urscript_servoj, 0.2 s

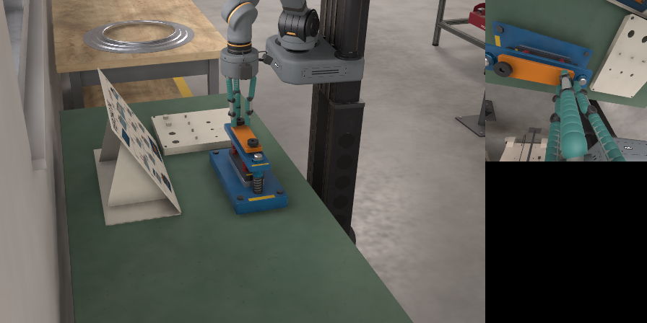R joints -74 25 28 101 -16 60 -30, 345 430 167, 0 0 -100, 89 -45 -1, 28. Torso joints 785. Base. Camera 643 1928 879, -18 -86 -48, -98 20 1
servoj([-1.2837, 0.4290, 0.4829, 1.7602, -0.2766, 1.0529, -0.5314])
rq_move(198)
set_torso([0.785])
set_base([0.000, 0.000, 0.0000])

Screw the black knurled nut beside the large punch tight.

servoj([-1.3834, 0.5692, 0.5059, 1.7283, -0.2780, 1.0617, -0.1217])
rq_move(208)
